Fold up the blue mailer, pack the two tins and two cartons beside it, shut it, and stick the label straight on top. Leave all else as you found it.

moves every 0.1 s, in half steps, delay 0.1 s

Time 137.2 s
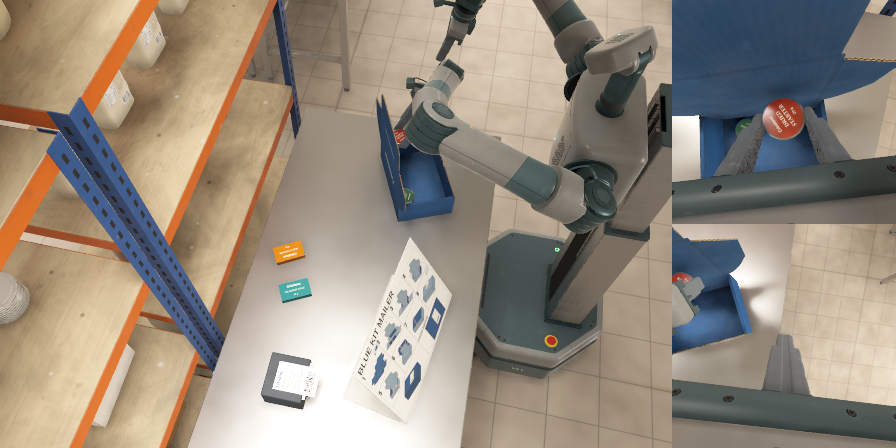C558 R566825597475597506526500597000e631780660 L534861548453588492484500599057e544763478

hold
L502516496
hold
hold
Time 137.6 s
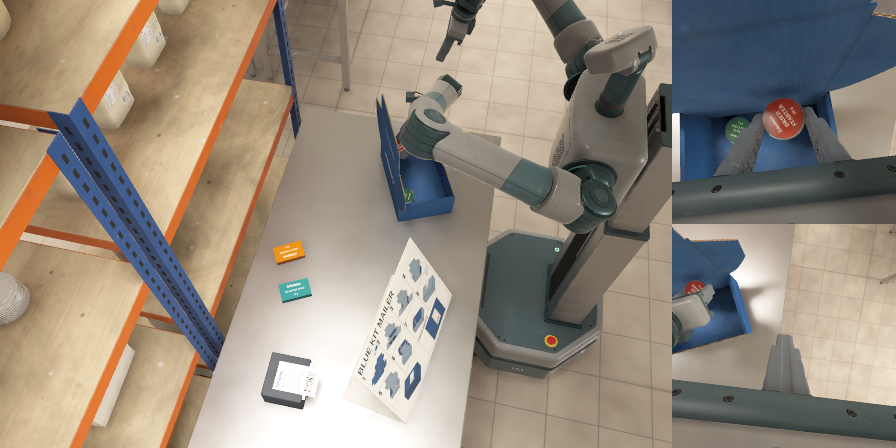C558 R566825597475597507526500597000e631780659 L534871547453588493485500599057e542772481

hold
hold
hold
L500498496
hold
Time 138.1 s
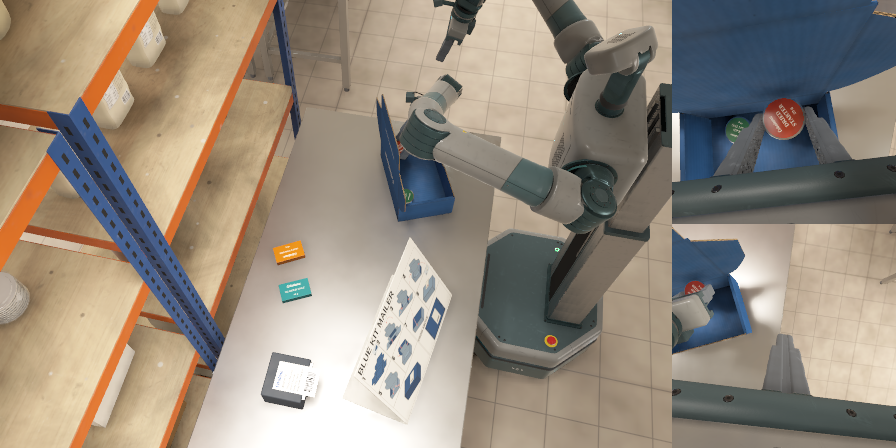C558 R566825597475597506526500597000e631780659 L534871547453588493485500599057e542772481

hold
L501498497
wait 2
L502542499499500498500e497528514
L500586500e491558524
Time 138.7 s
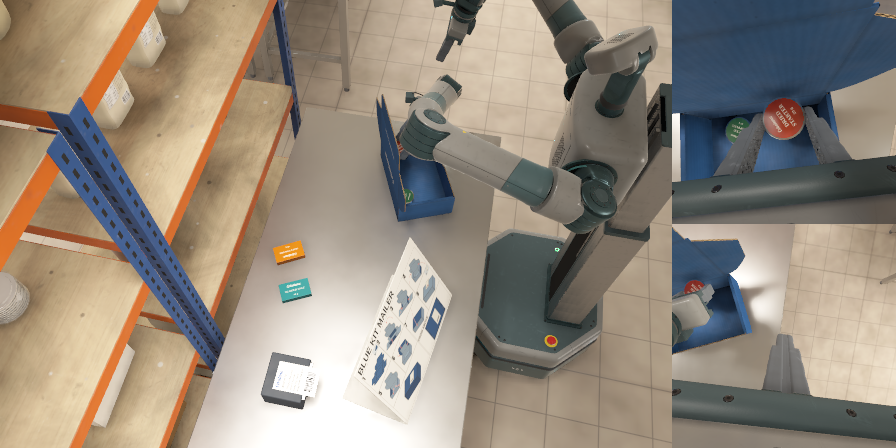C558 R566825597475597506526500597000e631780659 L533871547453588493485500599057e541772481

L500622500e487582529
L500624500e488590531
L502606499e492580526
L502582496e494564518
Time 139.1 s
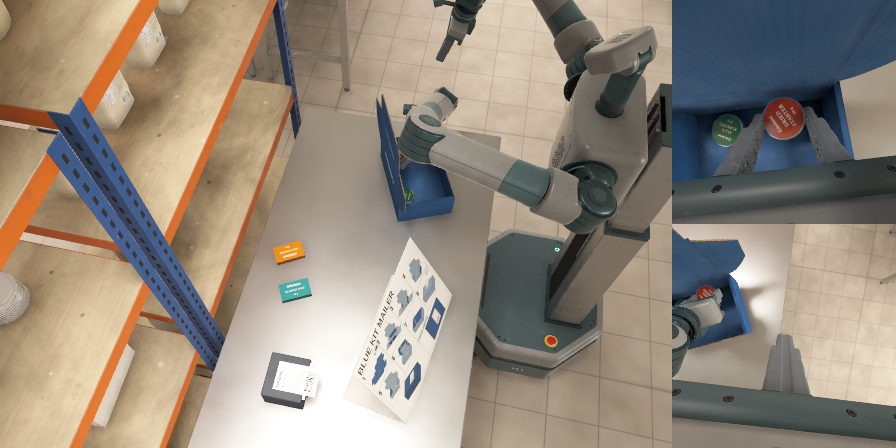C558 R566825597475597506526500597000e631780659 L533887548454589492485501599057e540782485

L502556496e496544509
L503534498
L502518499
L502506499500500500512
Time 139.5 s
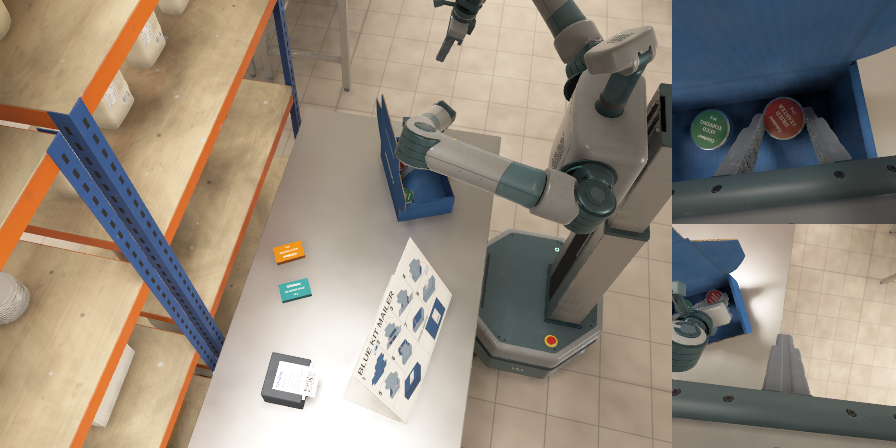C558 R566825597475597507526500597000e631780659 L533899547454588492485500599057e539791487

hold
hold
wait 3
L501452497
L501406497
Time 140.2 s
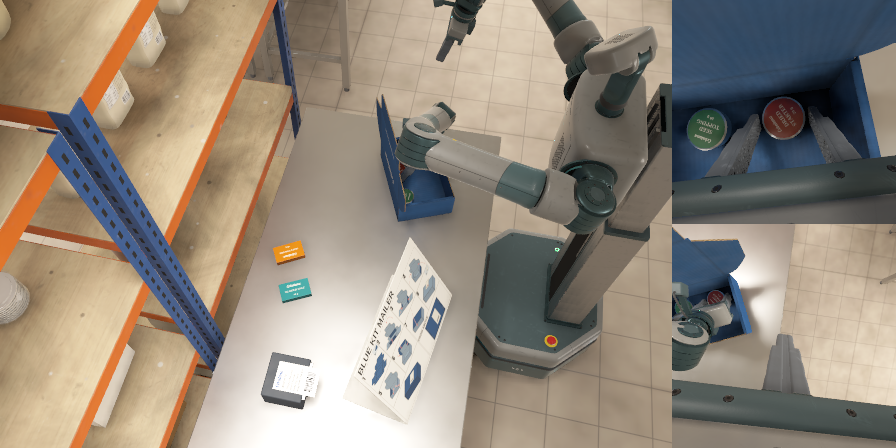C558 R566825597475597506526500597000e631780659 L533900548454588492485501599069e539792487

L501366497
L503356498
L502352496
L501348497500498500503e520400464
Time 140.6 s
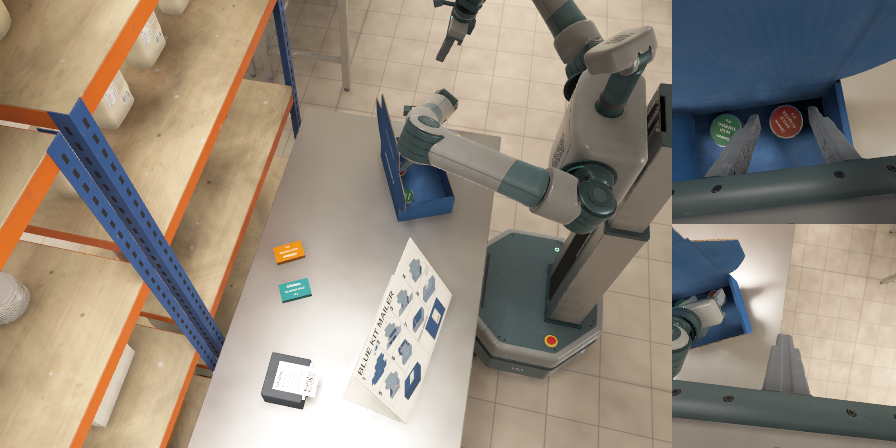C558 R566825597475597506526500597000e631780659 L533879548454588493485500599069e541776482

L501346497e525402468
L501344497e530406468
L503344498500498500500e531414470
L502344499500496500503e532420469
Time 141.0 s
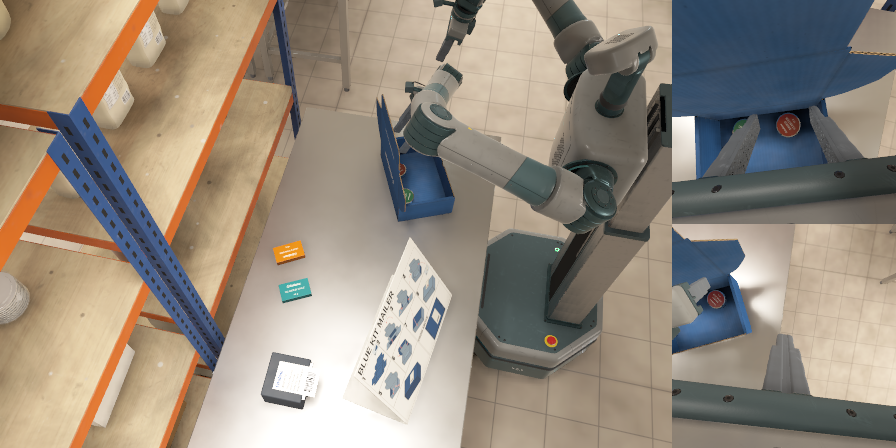C558 R566825597475597506526500597000e631780659 L533858548454588493484500599072e544763478

L501344497e534424472
L501344497e535428474
L496344493500498500500e535432474
L489350486500496500503
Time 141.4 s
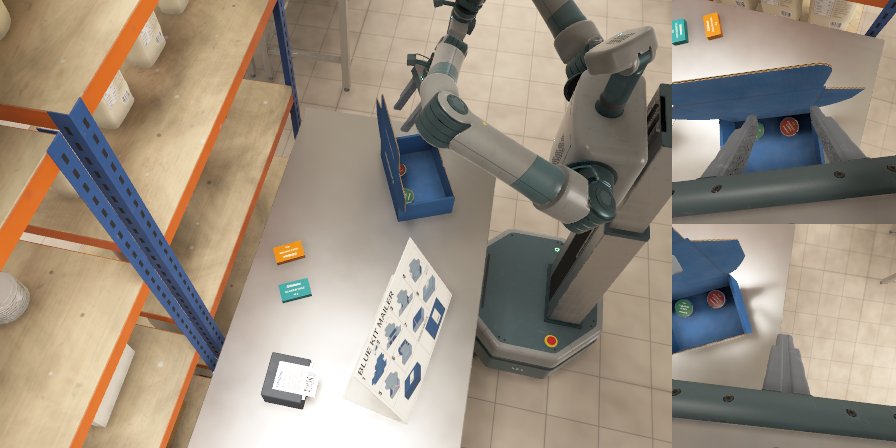C558 R566825597475597506526500597000e631780659 L533832548454589492483500598075e550750472

L461374463
L433406440
L403444418500498500500
L388472404500498500503
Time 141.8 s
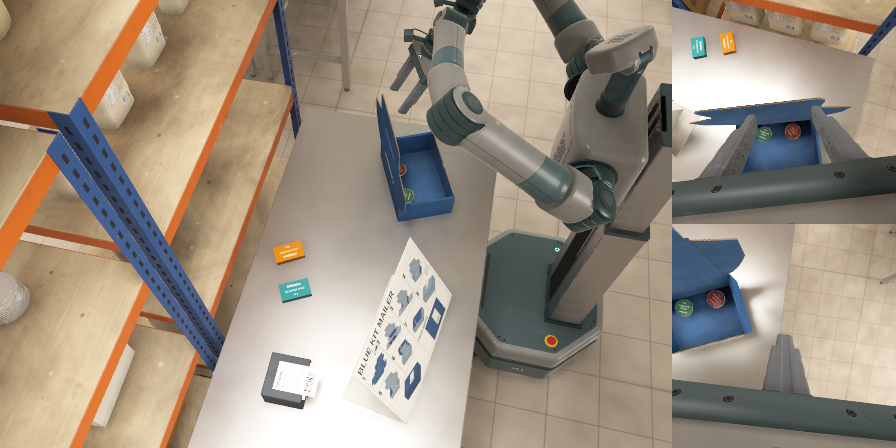C558 R567825597475597506526500597000e631780659 L526809542455589491481500598078e553741461

L382490399500496500500
L382496399e476526419
L383498400499496503500
L383500400499496503503
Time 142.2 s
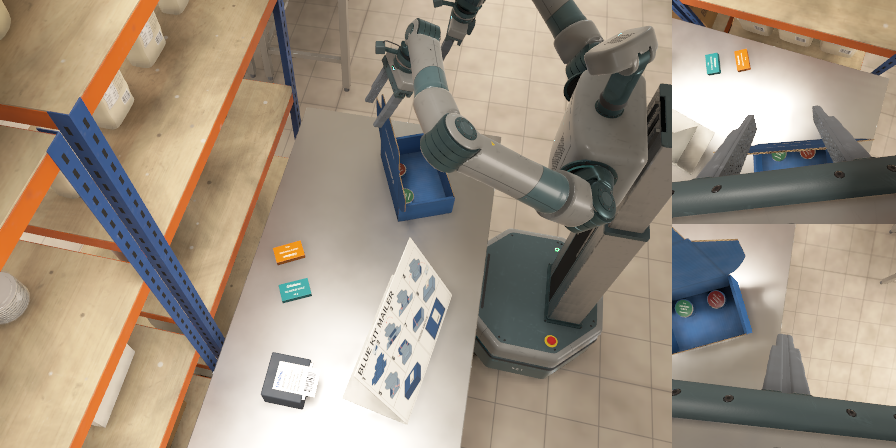C558 R566825597475597506526500597000e631780660 L509807528455589491480500598081e549745449

L386510401
L386526401
L395554409500498500500
L406580419
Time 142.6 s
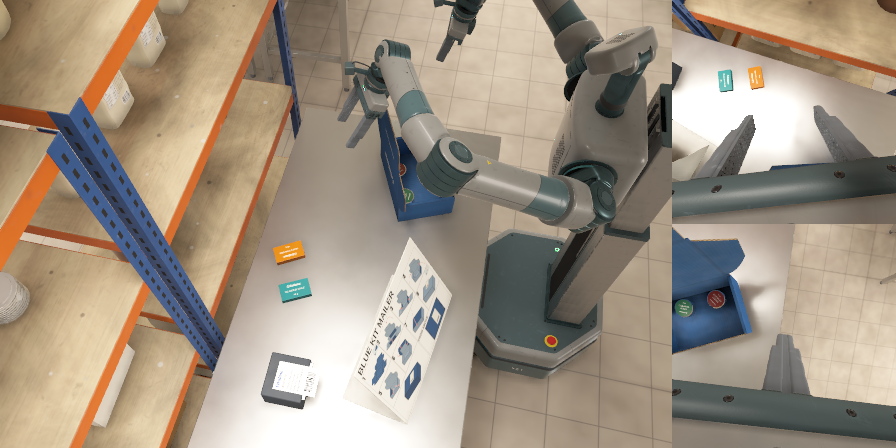C558 R566825597475597506526500597000e631780660 L490809512455589490478500598084e546750438

L420602430499496503500e473564463
L428616436e473568467
L433622440e473572472
L434626442500498500503e473576474
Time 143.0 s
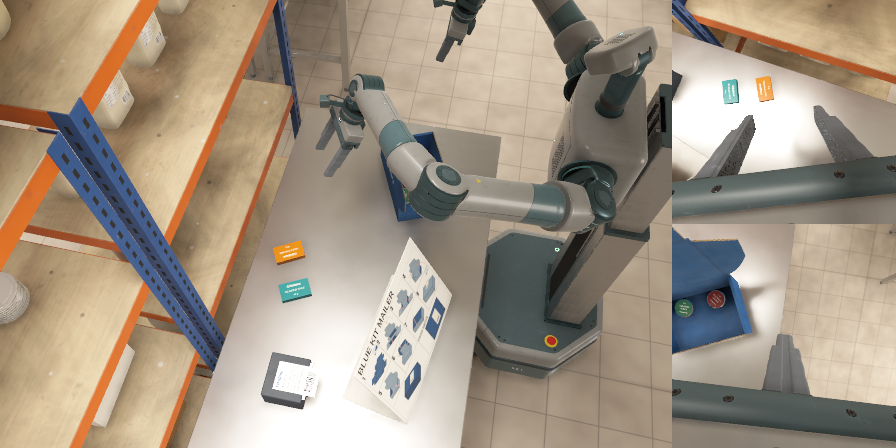C558 R566825597475597506526500597000e631781660 L474827499455589489476500597084e541763429

L434624442
L434626442500498500500
L434624442501498502500
L434626442501498502500
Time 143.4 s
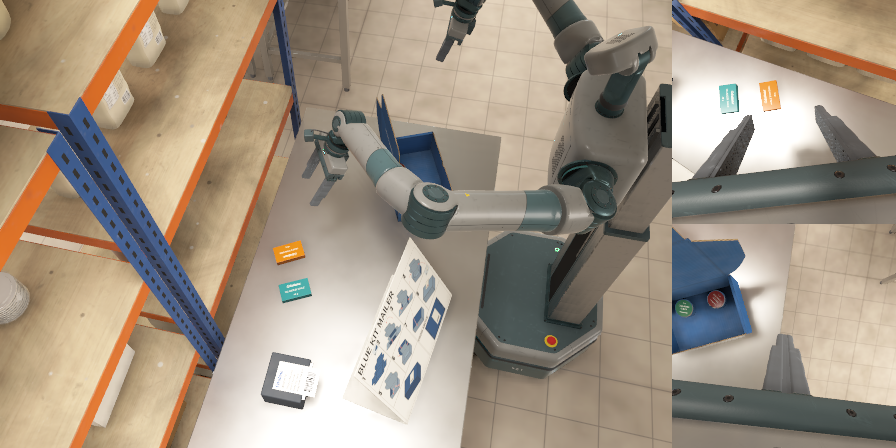C558 R566825597475597507526500597000e631780660 L464845491456589488475501597087e538772426

L434624442
L434624442501498502500
L434624442501496502500
L438618444
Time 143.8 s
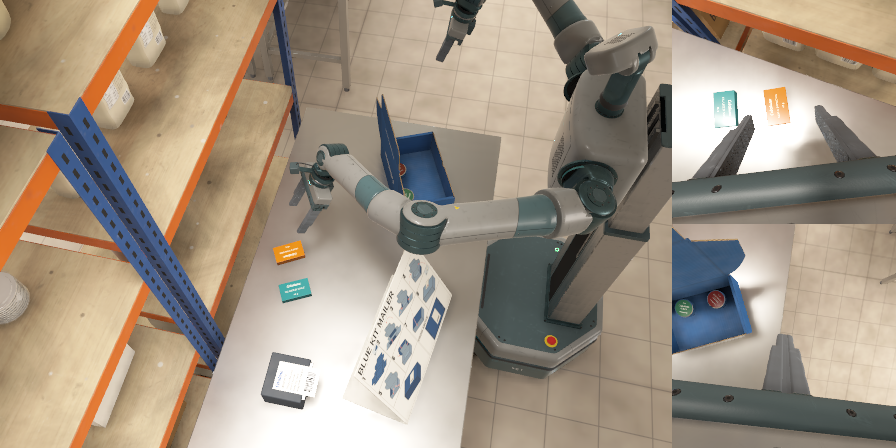C558 R566825597475597507526500597000e631780660 L451868480456589488474500597087e534789424

L457584461
L478544479
hold
hold
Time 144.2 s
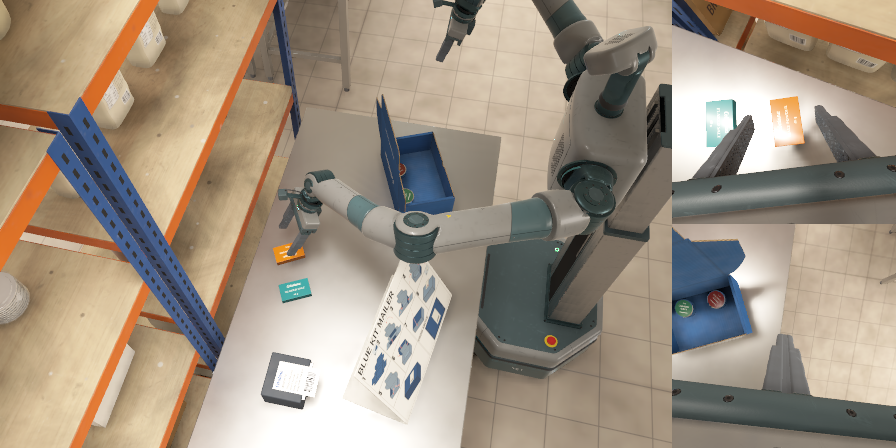C558 R566825597475597507526500597000e631780660 L444882474456589488473500596087e533797425

hold
hold
hold
hold
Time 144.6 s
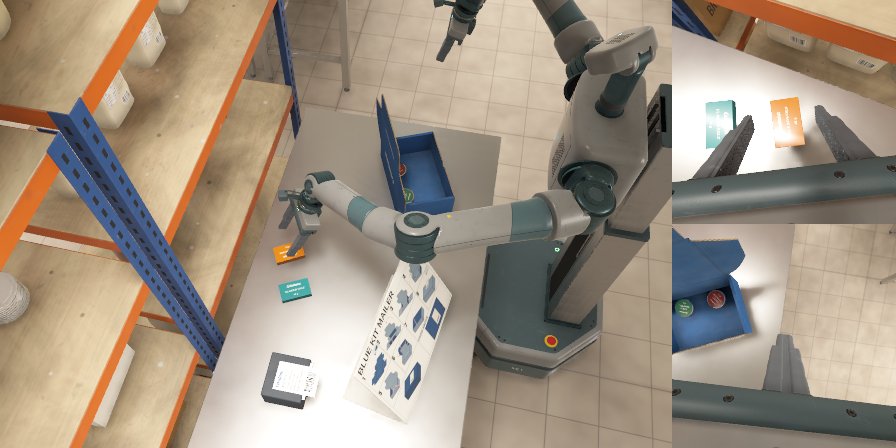C558 R566825597475597507526500597000e631780660 L444882474455589488473500596087e533797425

L503498501
hold
hold
L503538501
L503576501498500501500
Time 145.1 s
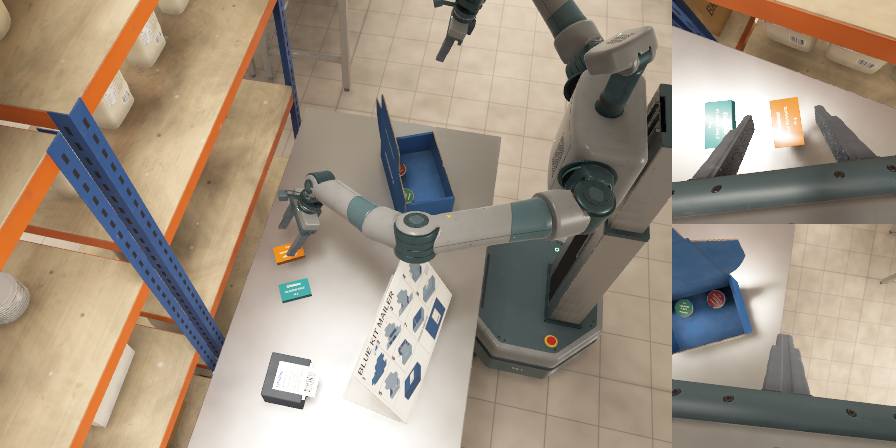C558 R566825597475597507526500597000e631780660 L444882474455589488473500596087e533797425

L504598500
L503588501
L502564499501500502500
L503540498
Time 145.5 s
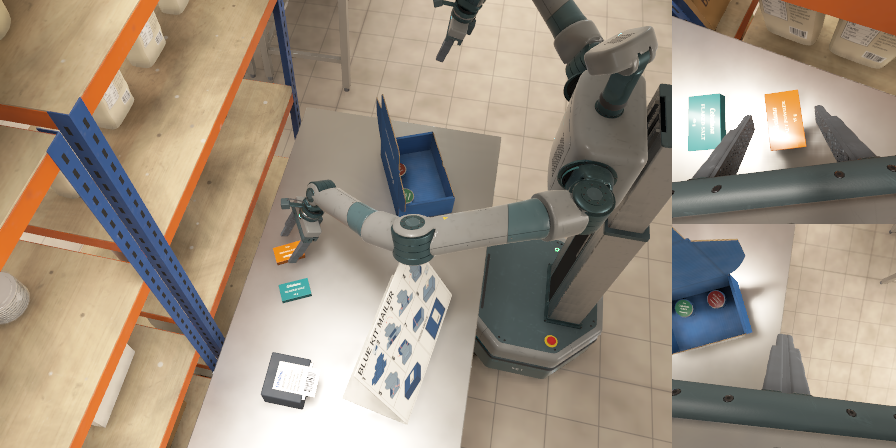C558 R566825597475597507526500597000e631780660 L444897474455588487473501596087e532806428

L503522498
hold
hold
hold
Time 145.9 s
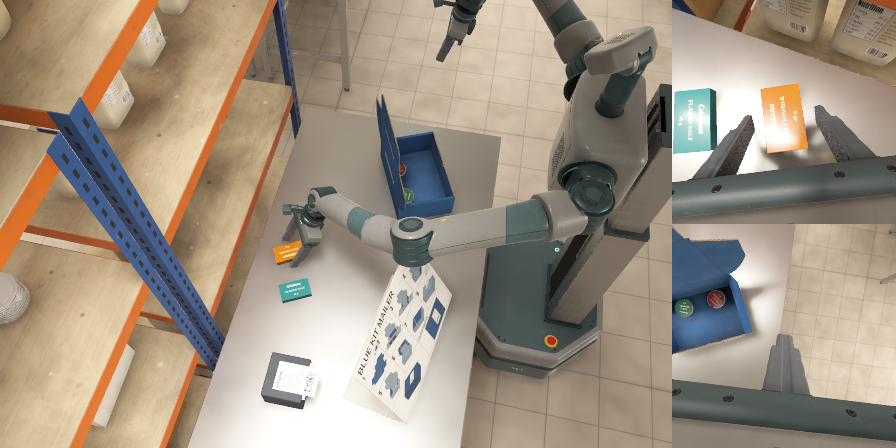C558 R566825597475597507526500597000e631780660 L444901474455588487473500596087e532808428

L503498498500500500460
L503498498500500500460
L503498498500500500460
L502498499500500500460
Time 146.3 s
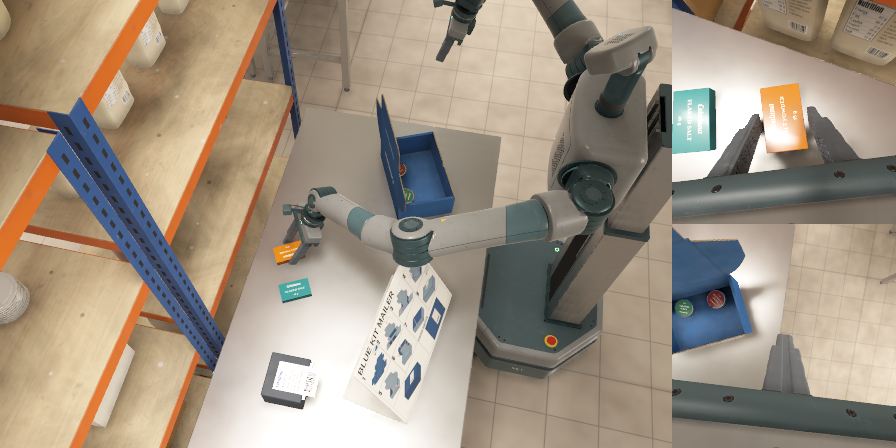C558 R566825597475597507526500597000e631780660 L445901474455588487473500596054e532808428

L502498499500500500490
L502498499500500500490
L502498499500500500490
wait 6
L502464499
L507428500500498500500
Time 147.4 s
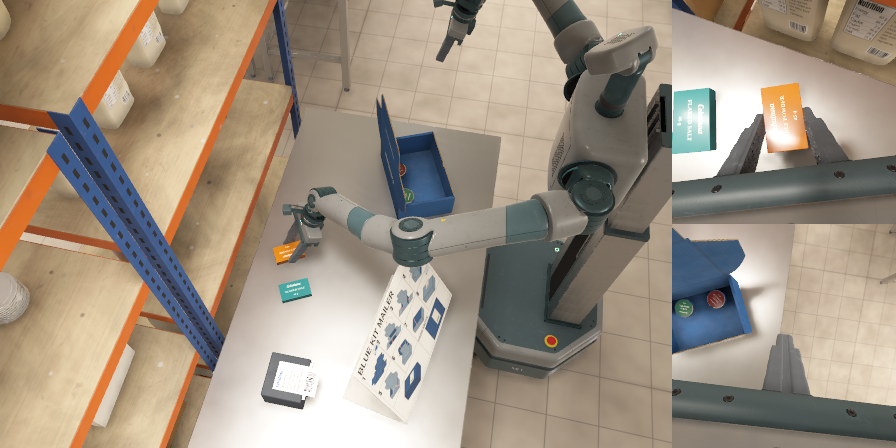C558 R566825597475597507526500597000e631780660 L444901474455588487473500596053e532808428

L527390509502492499500
L552372520503482498500
L569364528502476496500
L575362531502474496500
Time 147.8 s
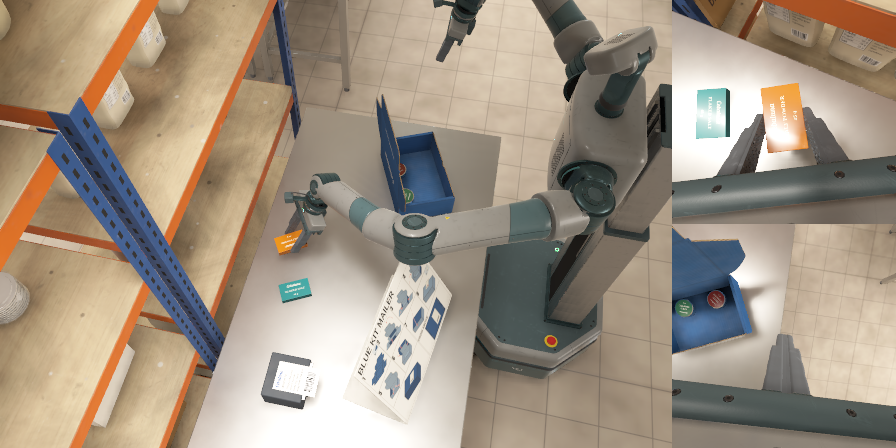C558 R566825597475597507526500597000e631780660 L450881477456589485466499594053e533796425

L579362534501472495500
L579364534501472495500
L579362534501472495500e514418522
L580362531501472495500e516418526
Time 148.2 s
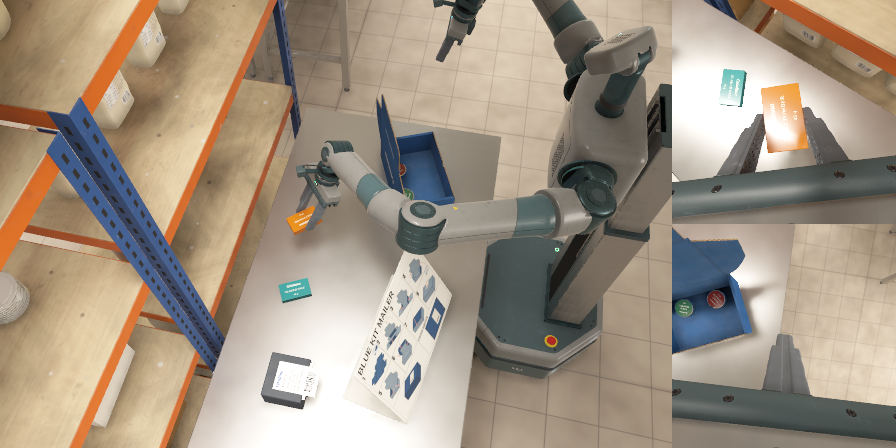C558 R566825597475597507526500597000e631780660 L461862482460590480454499589053e534786425

L581362533504472495500e518416529
L581362533503472493500
L581362533504472495500
L580362531501472495500
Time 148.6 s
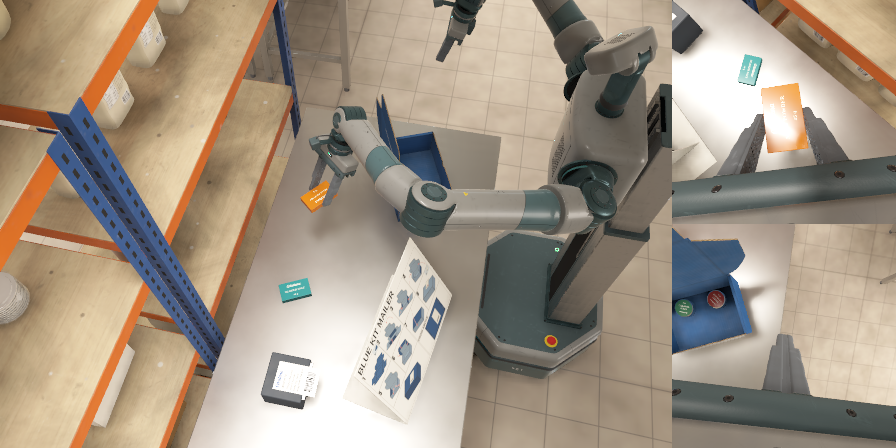C558 R566825597475597507526500597000e631780660 L474840487466591476441498580053e537772428

L579362534502472496500
L581364533501472495500
L587368536502472496500e532426548
L597380539502470496500e545410555
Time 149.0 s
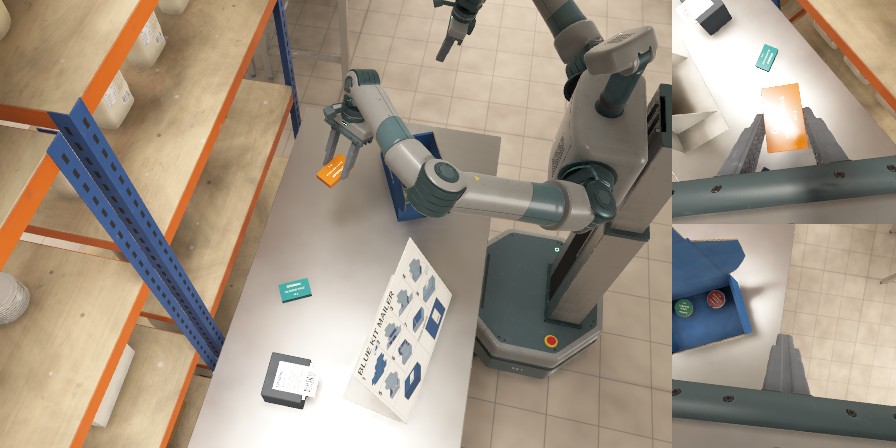C558 R566825597475597507526500597000e631780660 L486818493472592473429499570053e541759433

L613406546501470497500e558398561
L628436553500470496500e558406561
L640466557498470497500e548428560
L644484560499472498500e537450557
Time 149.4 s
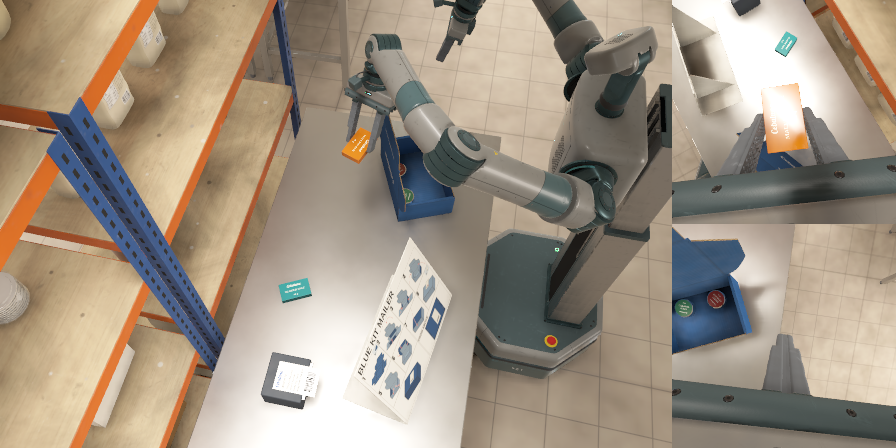C558 R566825597475597507526500597000e631780660 L505803501478593469418500557053e550743441

L646496559499472498500e531462558
L647500560499472498500e530468561
L649500559498472497500e533468566
L648502562499472498500e536470570
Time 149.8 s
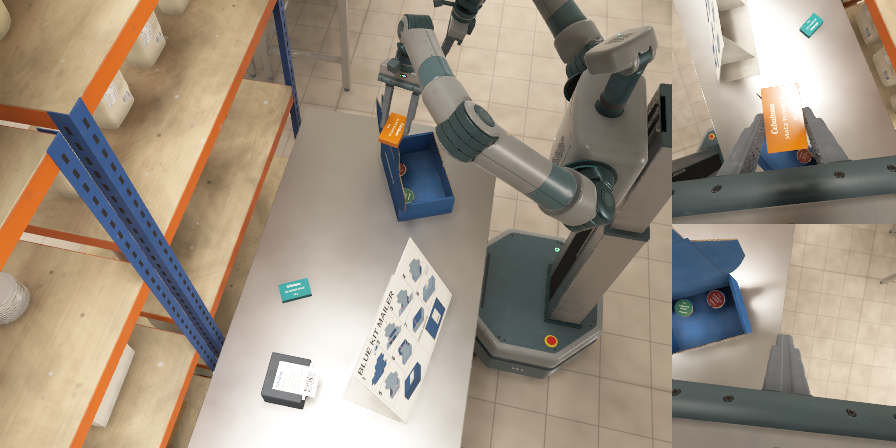C558 R566825597475597506526500597000e631780660 L531802513484592464409500542053e558733453

L644516560499470498500e533476573
L634538554499468498500e527488575
L602578541496468498500e508510570
L567614525496468498500e486532565
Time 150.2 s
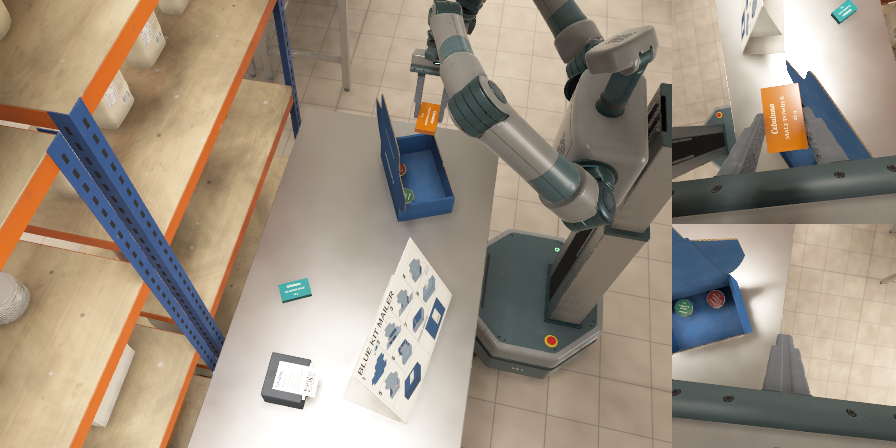C558 R567825597475597506526500597000e631780660 L551806522490592461404501527053e563730462

L532642511495470499500
L513654502496470500500e446576547
L503656498497472502500e444586543
L503656498497474502500e447588544
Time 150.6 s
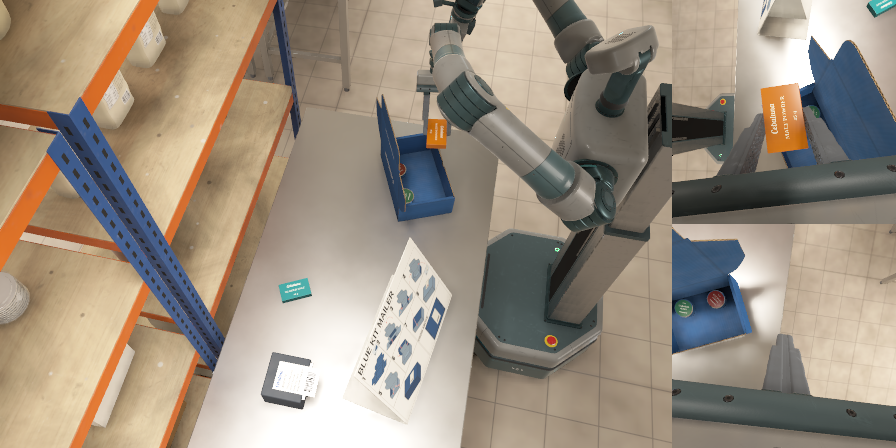C558 R566825597475597506526500597000e631780659 L556828524497590457401502510053e559736472

L503656498497474502500e455588549
L505656497497474502500e460590550
L503656498497474502500e462596549
L502648496497476502500e467594546
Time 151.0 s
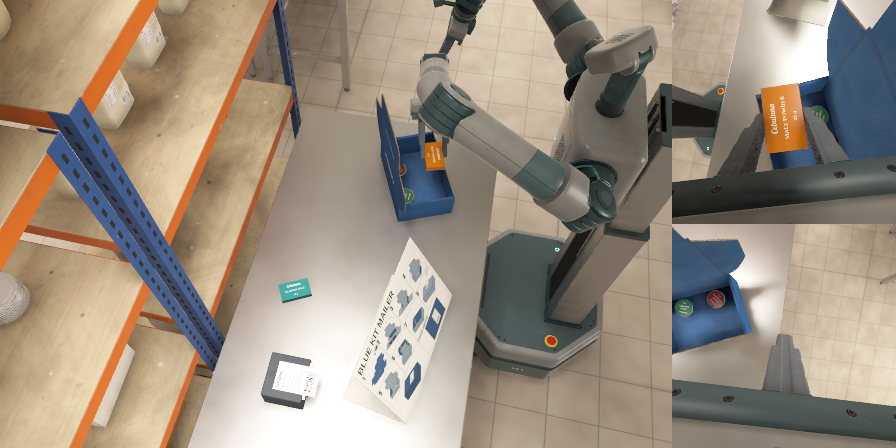C558 R566825597475597507526500597000e631780659 L557854524503589454400501495053e551751480

L501604497498482501500
L502556496
hold
hold
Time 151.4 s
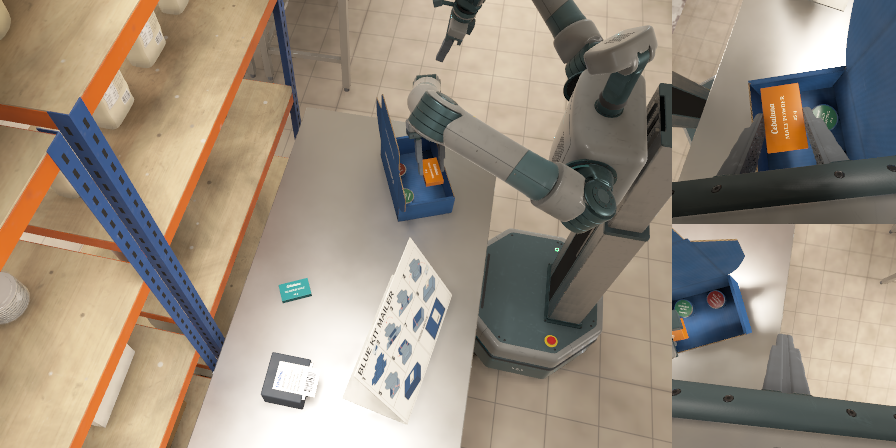C558 R566825597475597506526500597000e631780659 L557871524508588453401501485053e547763485

hold
hold
hold
hold
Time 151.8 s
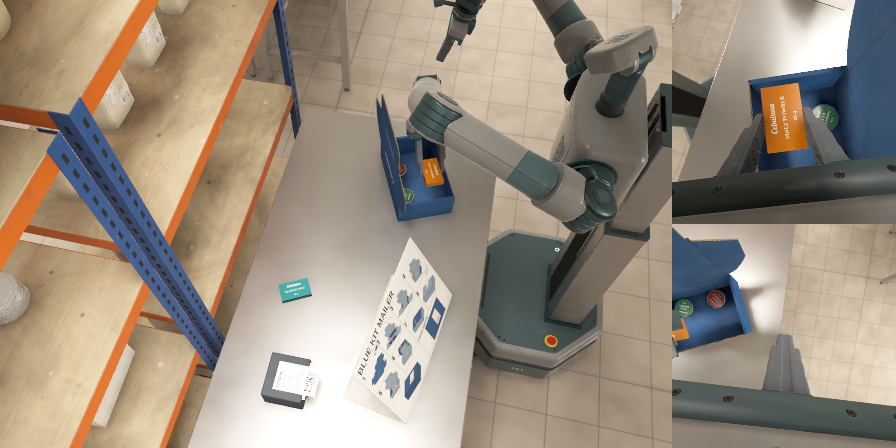C558 R566825597475597506526500597000e631780659 L557871524507588454401500485053e547763485

L501498497
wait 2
L500542496
L499584494
L500620496e473598526
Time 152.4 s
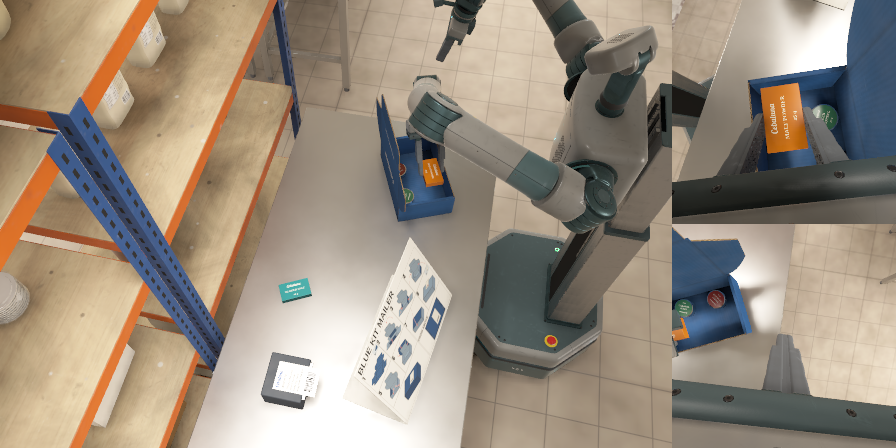C558 R566825597475597506526500597000e631780659 L557872524507588454401500485053e547763485

L499624498501500502500e471608518
L502606499e475600513
L502584496e479588504
L502556496e483570499
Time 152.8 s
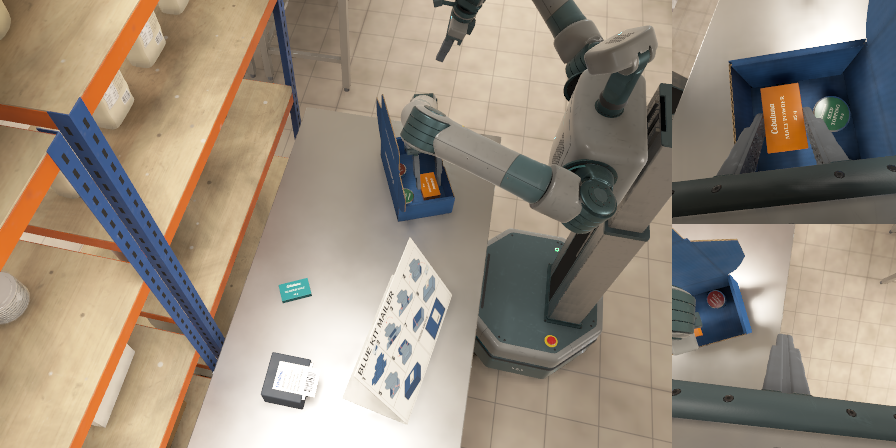C558 R566825597475597506526500597000e631780659 L556893524508588453401500485053e542783489

L502536496e486552492
L502518499e491532494
L502508499500500500512e495520496
hold
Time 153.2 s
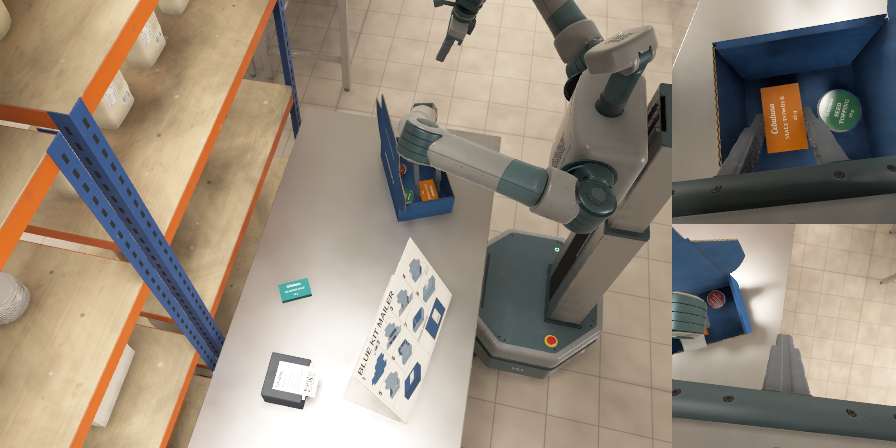C558 R566825597475597506526500597000e631780659 L556900524507588454401500485056e540789488

hold
hold
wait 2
L501452497
L501406497
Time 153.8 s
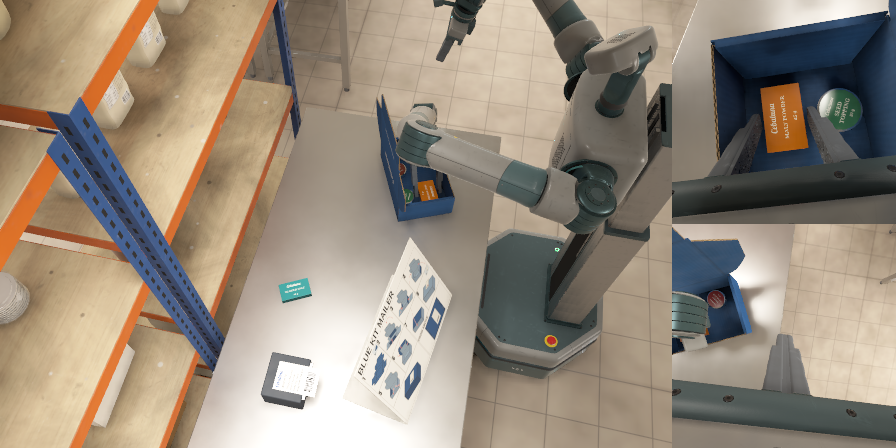C558 R566825597475597506526500597000e631780659 L556900524507588454401500485065e540789488

L501366497
L502356496500502500500
L502350496502510499500e519402470
L501346497503518498503
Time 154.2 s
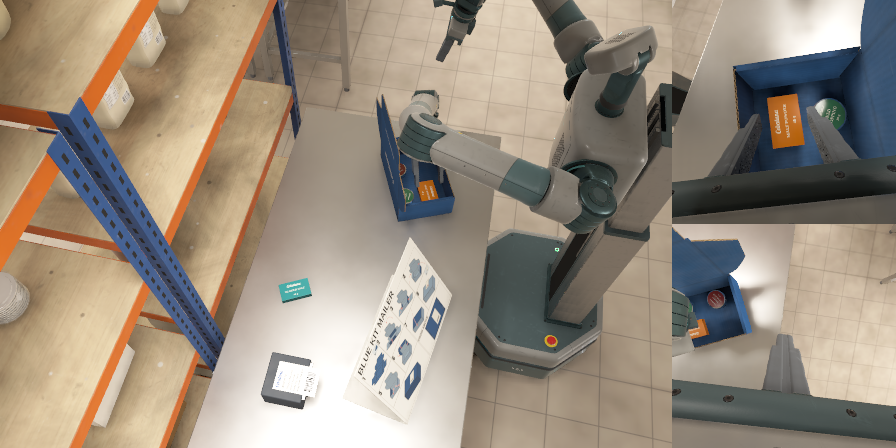C558 R566825597475597506526500597000e631780659 L556880524507589454401500485065e541773482

L503342498505524497500
L503340498506526499500
L502340496506528499500
L500342493506528499504e535414458
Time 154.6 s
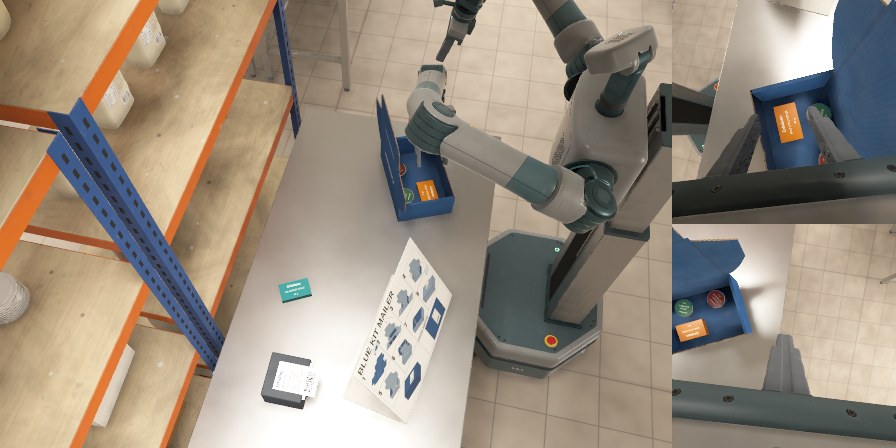C558 R566825597475597506526500597000e631780660 L556857524502590456400501497068e545761477

L496348474505532497500
L493362450505534497500
L485400411504534500500
L476440376504532500504e500472362
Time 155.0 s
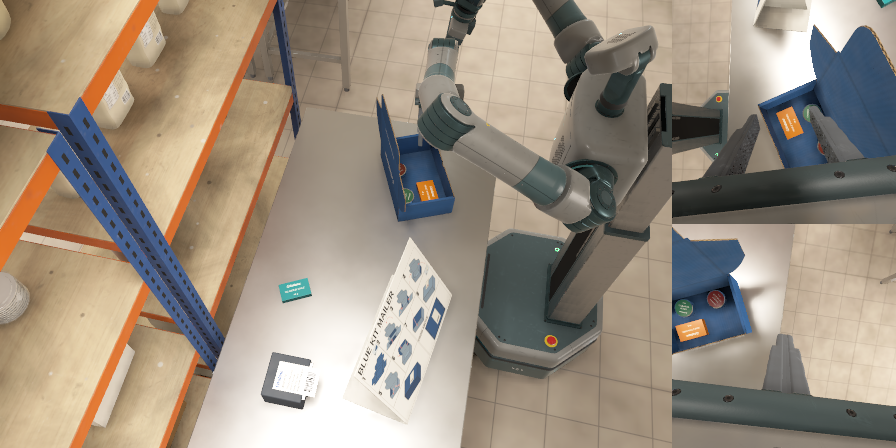C558 R566825598475597506526500597000e631780659 L556830520495592460401502517072e551744461

L470474352503530501500e494492344
L469490346502530499500e496508336
L465496346502530499500e501520333
L455500354502532499503e507532334
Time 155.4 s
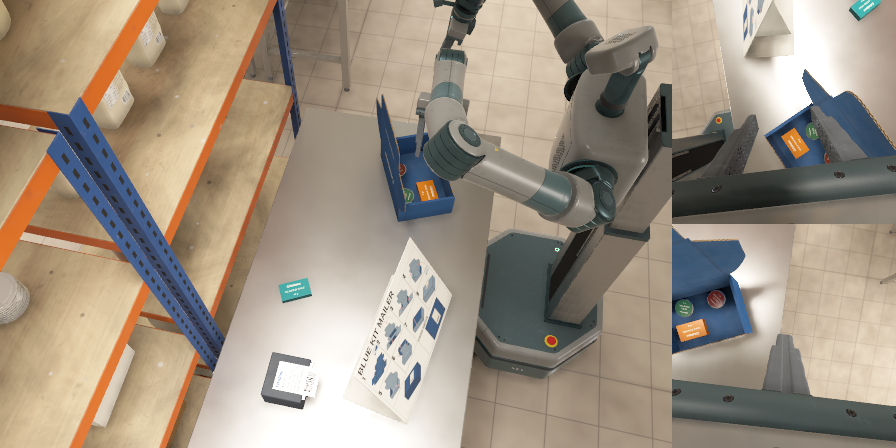C558 R566825597475597506526500597000e631780660 L551825500488593464405501532076e550743441

L424500380503532501500e504544357
L393500413501534502500e499552391
L364500454499532503500e488550437
L350500484499530503504e480546475
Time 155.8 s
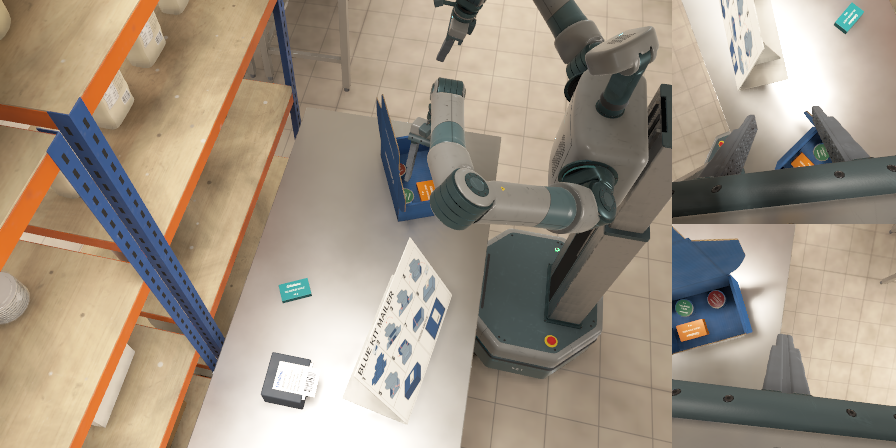C558 R567825597475597506526500597000e631780660 L541825479482593469413500550079e551749416

L344500502499530503500e476542498
L343502507499530503500e476538510
L345514499499532505500e475542508
L349530487499532505500e474548504
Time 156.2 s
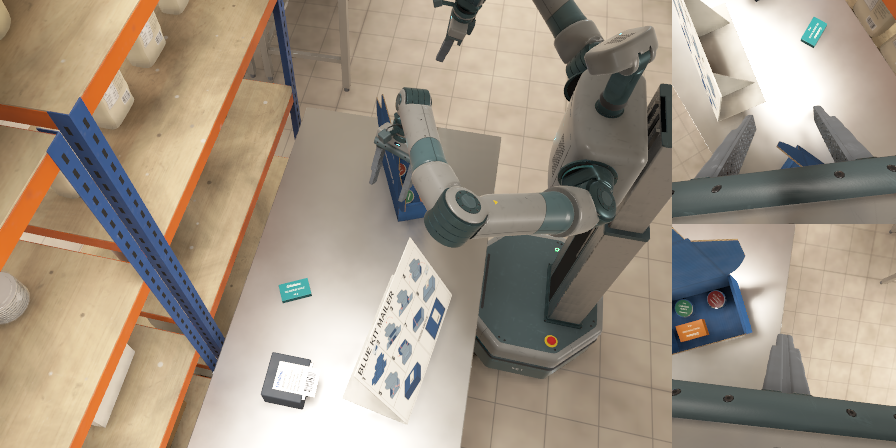C558 R566825597475597506526500597000e631780660 L512825478476593473424500565083e547758413

L364556468500532507500e477558486
L379580452498530508503e481566469
L393598439498530508500e487570459
L403606433498530508500
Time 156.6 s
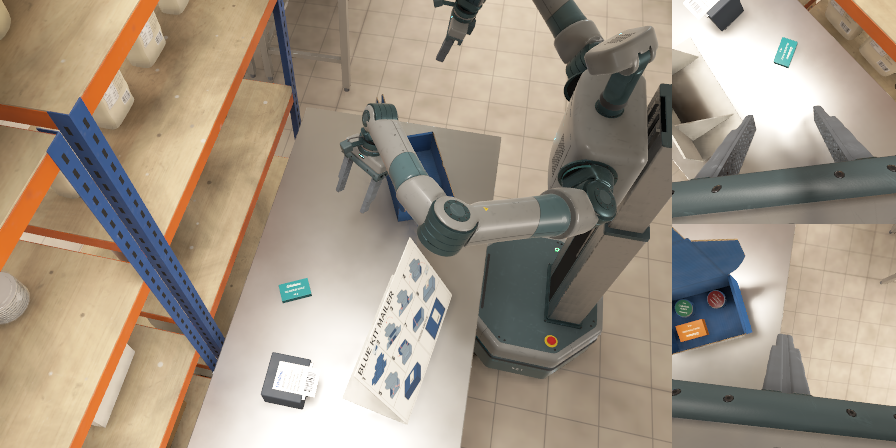C558 R566825597475597506526500597000e631780660 L490834472470592477437499578086e544767409

L406608431497530507500
L408608430497530507500
L408610430497530507500
L408610430497530507500
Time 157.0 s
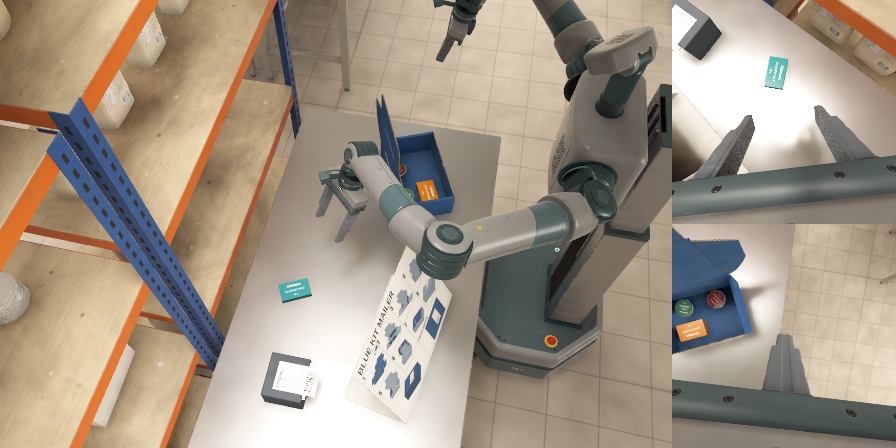C558 R566825597475597507526500597000e631780660 L477850462464591480449499586086e544776403

L408610430497530507500
L408610430498530508500
L408610430498530508500e492568491
L413604434498528508500
